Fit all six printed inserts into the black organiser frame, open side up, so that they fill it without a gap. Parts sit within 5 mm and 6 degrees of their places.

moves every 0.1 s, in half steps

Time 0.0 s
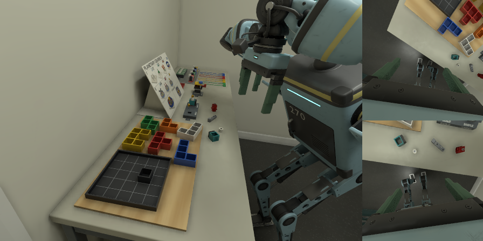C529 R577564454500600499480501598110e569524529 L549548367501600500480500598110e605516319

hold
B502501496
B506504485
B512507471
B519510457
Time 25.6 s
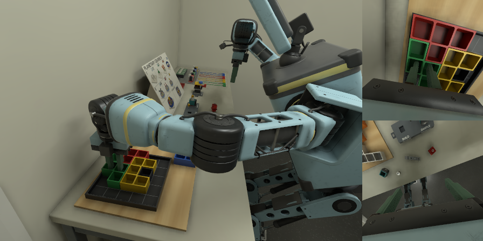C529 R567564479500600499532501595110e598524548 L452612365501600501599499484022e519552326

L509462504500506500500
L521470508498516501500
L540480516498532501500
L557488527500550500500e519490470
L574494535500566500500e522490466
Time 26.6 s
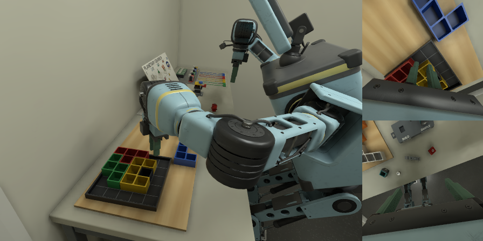C529 R567564479500600499532501595110e598525548 L482604379499600500549500413022e526548314

L588500539500576500500e504498495
L581500536500570500500
L567502530500558500500
L546502524501540497500
L527502514501524497500
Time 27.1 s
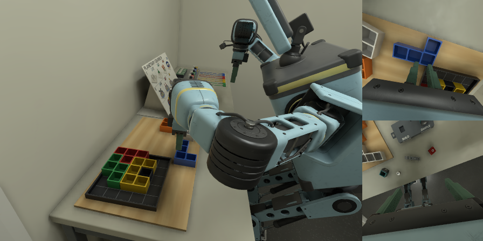C529 R567564479500600499532501595110e598525548 L504605388499600500486500401022e526548314

L512508505
L503510501
hold
hold
hold
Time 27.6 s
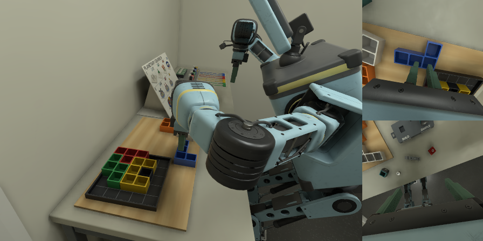C529 R567564479500600499532501595110e598525548 L506606389500600500481500402022e526549314

L498512501
L498526501500498500500
L500538500
L500542500
L500536500e498508501
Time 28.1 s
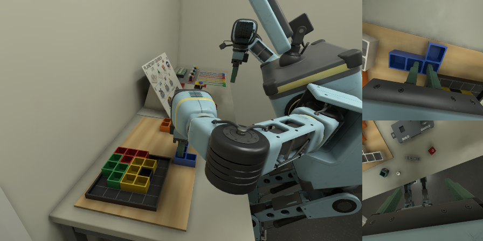C529 R567564479500600499532501595110e598525548 L506614389500600500482500402022e525552315

L500524500
L498512501
hold
L500500500
L500498500500500500478
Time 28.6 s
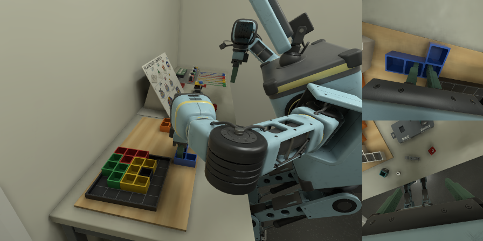C529 R567564479500600499532501595110e598524548 L506617389500600500482500402022e525552315

hold
L500500500
hold
hold
hold
L500486500
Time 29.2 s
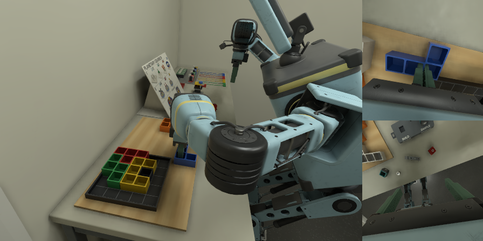C529 R567564479500600499532501595110e598524548 L506616389500600500482500402003e525552315

L500470500
L500454500
L502446499500498500500
L499454498500486500500
L495470496500472500500
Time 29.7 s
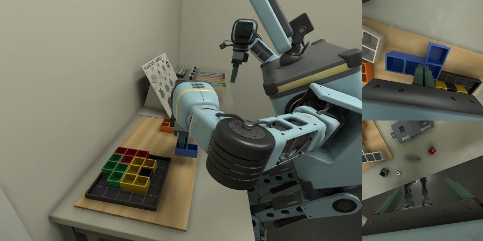C529 R567564479500600499532501595110e598524548 L505605389500600500490500401003e526549314

L490482492500454500500e506486494
L487488489500436500500e507488491
L486494488500422500500e504496495
L486498488500414500500e505498493
L485500486500410500500e505500493
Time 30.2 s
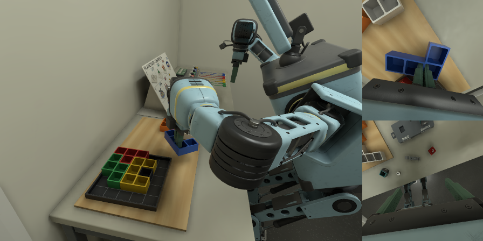C529 R567564479500600499532501595110e598525548 L502603386499600500554500416003e527547313

L484498484500410500500e507498489
L484500484500410500500e504498495
L485500486500410500500e505500493
L485500486500410500500e505500493
L485500486501410502500e504500495
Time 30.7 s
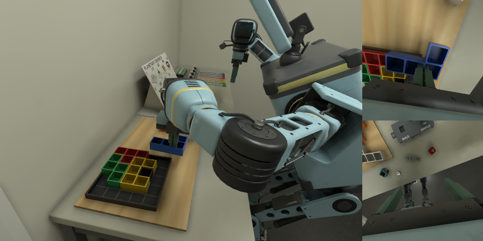C529 R567564479500600499532501595110e598524548 L497603382500600499599500485003e528546311

L484500484501410502500e507498491
L484498484502410499500e504500495
L485498486502410499500e504498495
L485500486500410500500e502498499
L485500486500410500500e502498499
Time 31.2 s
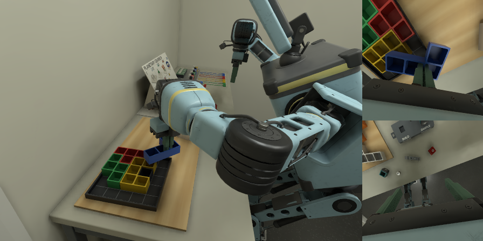C529 R567564479500600499532501595110e598524548 L493602378500600499582501557003e530546310

L485500486500410500500e502502496
L485500486500416500500e502502496
L487504487502428499500e504500495
L490508492502444499500e504498495
L493508495500462500500
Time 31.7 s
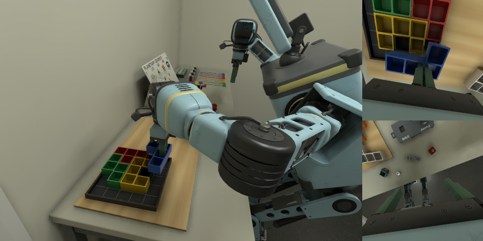C529 R567564479500600499532501595110e598525548 L490604375501600500521500598003e530546309

L496510498498480501500
L499514498
hold
hold
hold
L503504501502500499500
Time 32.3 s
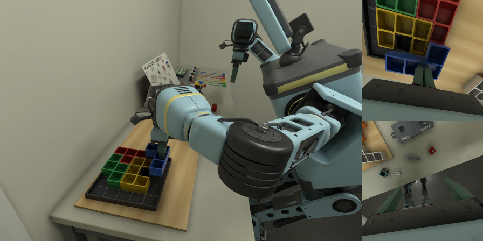C529 R567564479500600499532501595110e598525548 L489606374501600499516501599003e530547309

L503510501502502499500
L502514499
L502514499
L500520500
L500524500
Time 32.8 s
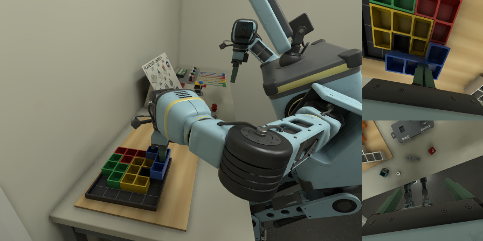C529 R567564479500600499532501595110e598525548 L490610374501600500517500599003e530548309

L500528500
L500528500
L500522500
L500514500
L501508502
